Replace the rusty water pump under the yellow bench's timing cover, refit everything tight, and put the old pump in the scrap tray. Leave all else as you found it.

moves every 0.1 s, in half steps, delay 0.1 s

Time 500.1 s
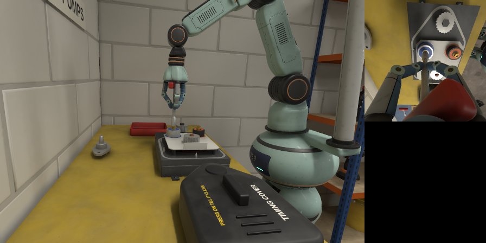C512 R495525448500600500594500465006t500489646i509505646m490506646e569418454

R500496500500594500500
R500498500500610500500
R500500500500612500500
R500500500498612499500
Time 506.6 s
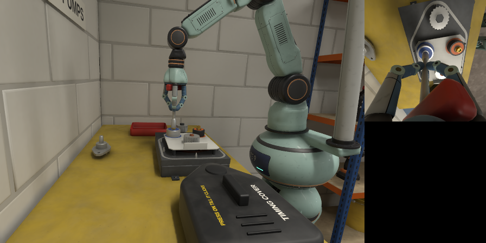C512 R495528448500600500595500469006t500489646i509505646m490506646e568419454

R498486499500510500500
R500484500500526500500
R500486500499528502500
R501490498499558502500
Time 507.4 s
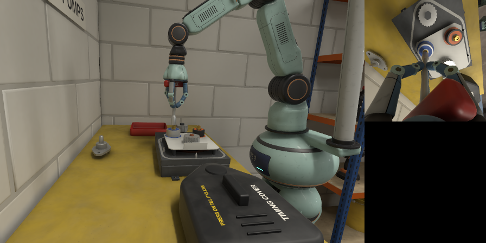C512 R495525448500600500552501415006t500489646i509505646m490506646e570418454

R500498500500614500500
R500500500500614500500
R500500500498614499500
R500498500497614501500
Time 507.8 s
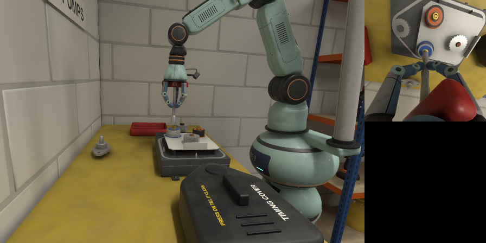C512 R495525448500600501469501405006t500489646i509505646m490506646e569418454

R502498501499612502500
R502498501500614500500
R500498500500616500500
R500500500500614500500
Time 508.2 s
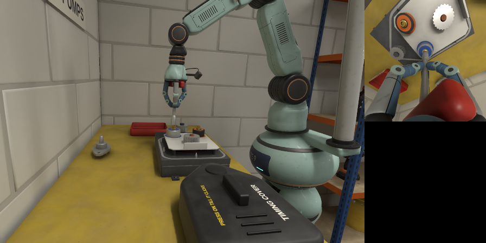C512 R495525448500600501408500462006t500489646i509505646m490506646e570418454

R500500500500612500500
R500498500499614502500
R500498500499614502500
R502498501499614502500
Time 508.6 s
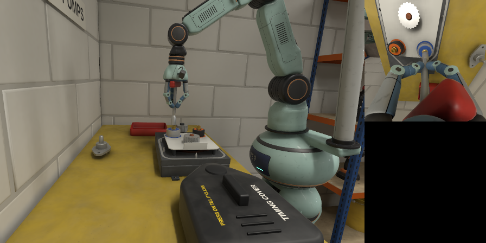C512 R495525448500600501411499546006t500489646i509505646m490506646e570418454

R500500500500612500500
R500500500498612499500
R500500500499614502500
R500498500499614502500
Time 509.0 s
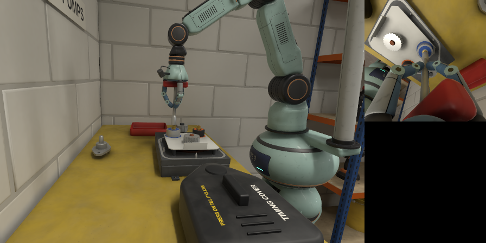C512 R495525448500600500477500597006t500489646i509505646m490506646e570418454

R501498498500614500500
R500498500500616500500
R500498500500606500500
R500498500500566500500
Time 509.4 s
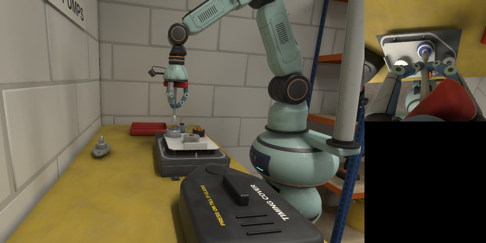C512 R495525448500600501558499581006t500489646i509505646m490506646e570418454

hold
hold
hold
R501502498
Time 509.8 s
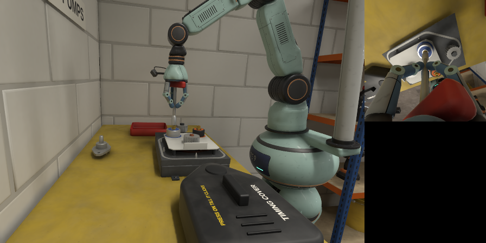C512 R495525448500600501573499569006t500489646i509505646m490506646e569418454

R501504498
hold
R500502500
R500504500
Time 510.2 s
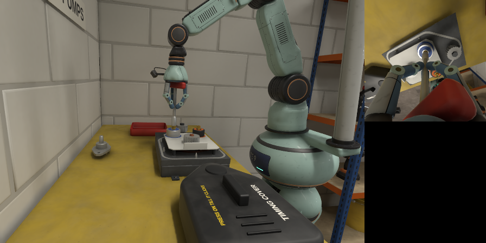C512 R495526447500600501573499569006t500489646i509505646m490506646e569418453

R500506500499502502500
R500506500
R501506498500500500500
R501504498
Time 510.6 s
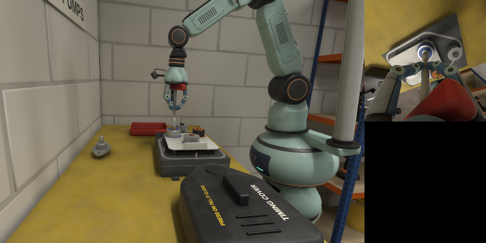C512 R495527448500600501573500568006t500489646i509505646m490506646e569419453

hold
hold
R500500500500452500500
R500500500500402500500
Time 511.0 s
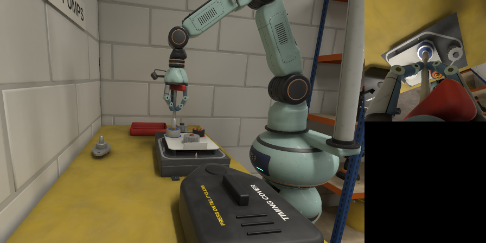C512 R495528448500600501562499578006t500489646i509505646m490506646e568419453

R500500500500386500500
R500500500501386498500
R500498500501384498500
R500500500500386500500
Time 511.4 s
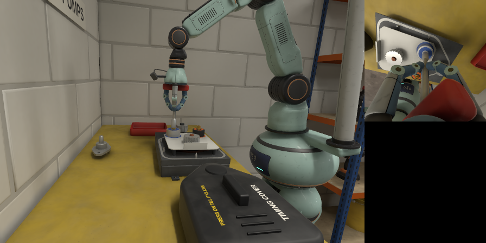C512 R495528447500600501480499598006t500489646i509505646m490506646e568419453

R502500501500384500500
R502498501501384498500t499517490i482489487
R500498500501384498500
R499498502500384500500
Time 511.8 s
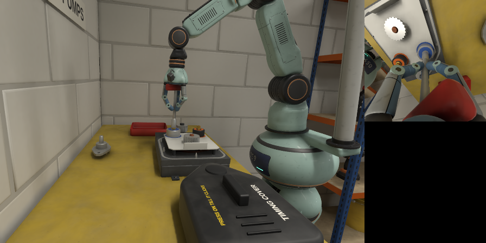C512 R495528447500600501412499548006t500489646i509505645m490506646e568419453

R499498502500384500500
R500498500501384498500
R500498500503384499500
R500498500502384501500
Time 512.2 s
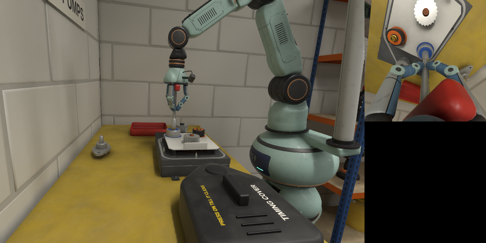C512 R495528448500600501407500463006t500489646i509505646m490505646e568419453

R499498502500384500500t499518489
R499498502500384500500
R500498500500384500500
R500498500502386501500
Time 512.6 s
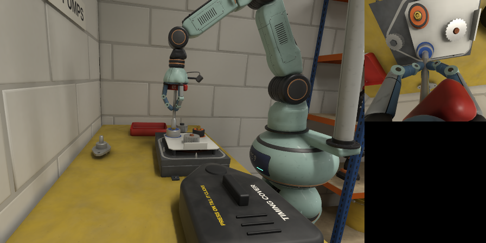C512 R495528448500600500469500405006t500489646i509505646m490506646e569419454

R498498499502384501500
R498498499501384498500
R498498499501384498500
R500500500500384500500
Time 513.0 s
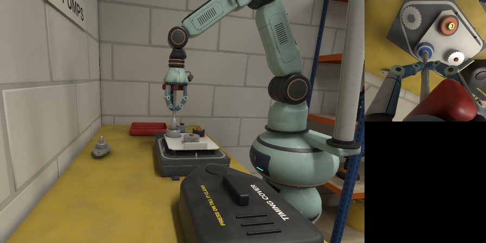C512 R495528448501600501544500410006t500489646i509505646m490506646e568419453

R500498500500386500500
R500498500500396500500
R500492500499450502500
R500486500499510502500
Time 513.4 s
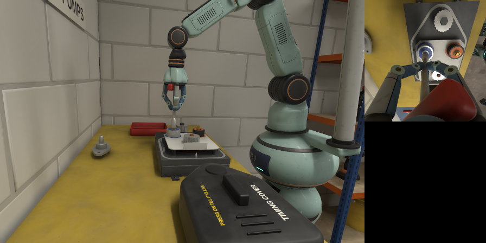C512 R495527448500600501594500467006t500489646i509505646m490506646e569419454

R501482498500520500500
R501486498500508500500
R500492500
hold
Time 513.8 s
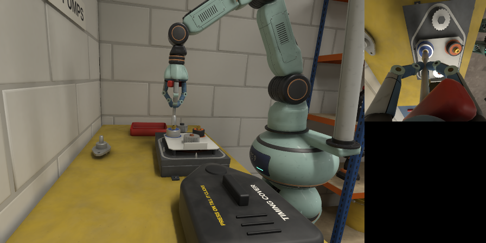C512 R495524448500600501591500458006t500489646i509505646m490506646e570418454

hold
hold
R500474500500504500500
R497448498500510500500
R481424485500518500500
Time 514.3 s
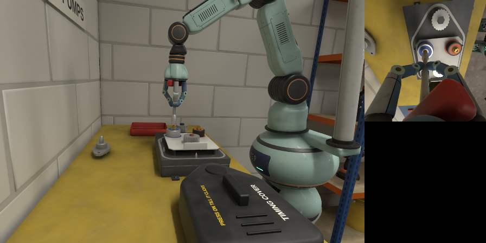C512 R495523448500600500590500457006t500489646i509505646m490506646e571418454

R462418467500526500500
R435446443500526500500
R412480423500526500500
R405498416500524500500
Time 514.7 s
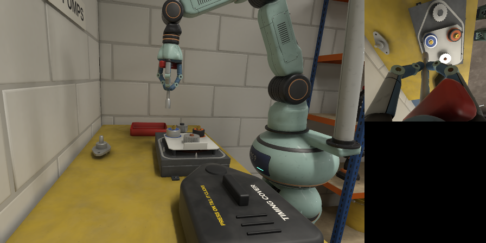C512 R484507438500600501580501441006t500489646i509505646m490506646e564421450

R404500414499524502500
R405504416499526502500
R411516422499526502500
R431554441499526502500
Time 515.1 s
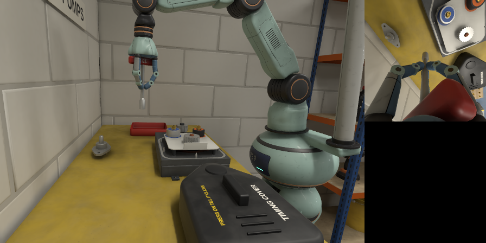C512 R463508420500600501567501426006t500489646i509505646m490506646e544438440

R457594463499528502500
R481616485498528503500t499516490i481491487m522487483
R495624497498524503500
R499626502499524502500t499515491i480493487m523488483
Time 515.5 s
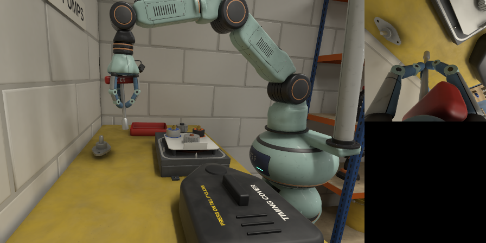C512 R455529413500600501551501414005t500491645i510503645m489504646e535448437

R501620503499524502500
R502602501501518503500
R502574501501512503500t499515491i479494487m523489483
R500546500500508500500
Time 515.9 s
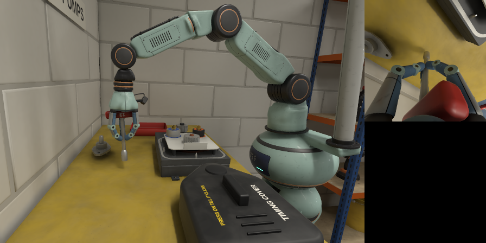C512 R455553413499600501537502407005t500491645i510503645m489504646e531455435

R500524500
R500510500
hold
hold
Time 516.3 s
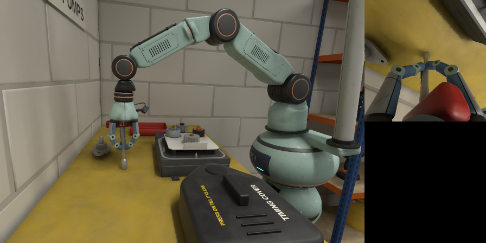C512 R455557413499600501535502406005t500491644i510504645m489505645e530457435

R504510501501498503500t499514492i479495488m524490484
R506510502498498506500
R507510500498500506500
R506508499498500506500
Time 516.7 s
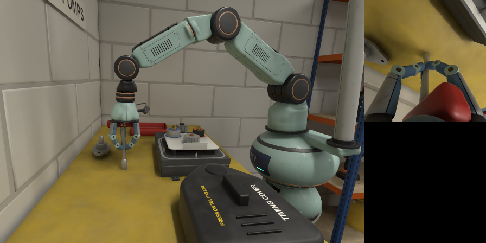C512 R455557413495600501535502406005t500491644i510504645m489505645e532454435

R503508499
hold
hold
R500506500t499507497i489497495m513495493
R500502500t500499500i499500500m501500500
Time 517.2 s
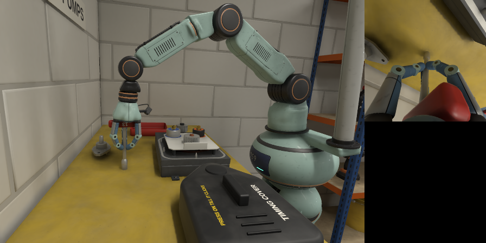C512 R456557413493600500535503406006t500491645i510504645m488505645e532453435

Rt500498500i502501500m498501500
R502502501t500498500
R502500501
R500498500
R500498500
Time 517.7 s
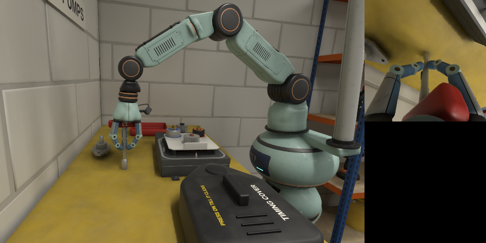C512 R456557413494600500535502406011t500488645i512505645m486506645e533452435

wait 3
Rt500496501i503502501m497502501
Rt500480506i517511506m484510506
Rt500458508i538523507m463522507
Rt500440502i551531502m451530502
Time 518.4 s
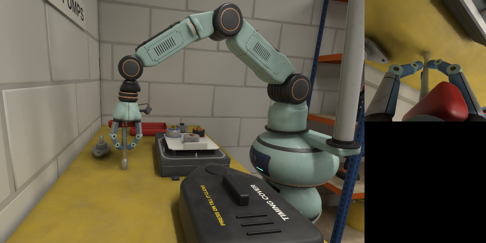C512 R456557413494600500535502406031t500477649i520510649m478511649e533452436

Rt500451497i544527496m457526496
Rt500469493m474516493
hold
Rt500495498
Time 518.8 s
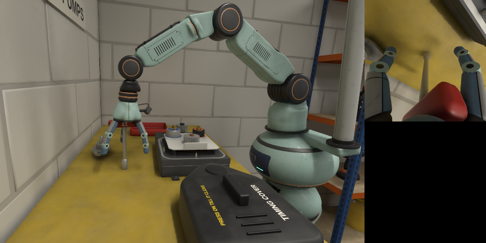C512 R456557413494600500535502406142t500421648i568539648m432539648e533452436

hold
Rt500502500i499499499m502499500
R500492500t500515500i490494499m511494500
R500480500t500513500
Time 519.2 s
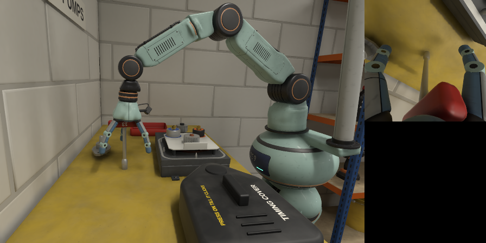C512 R456557413494600500535502406142t500420647i569540647m431540647e533452436

R500464500t500510500i490495500m509495500
R500452500t500506500i490494500m509495500
R500442500i489494500m510494500
R500440500t500505500i490494500m510494500
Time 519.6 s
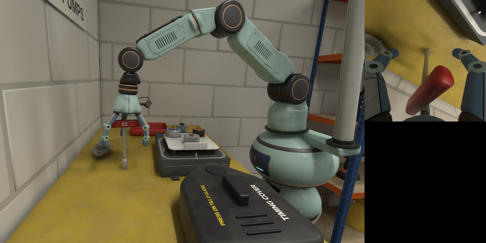C512 R456548413493600500535502406114t500434647i556532647m444532647e536448436

R500438500t500506500i490494500m509495500
R501438498t500507499i490494500m510494500
R500438500500510500500t500508500i490494500m510494500
R500444500500526500500t500508500i490494496m510494497
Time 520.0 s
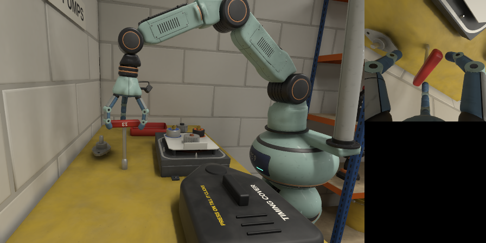C512 R456534413493600500534502406091t500442647i544525647m456526647e539443437

R503454502498542499500t500509500i490494492m510494492
R509464508497556498500t500509500i489494488m510494489
R518478517496564499500t500509499i490494490m510494489
R526490525496568499500t500512492i490495493m510494492
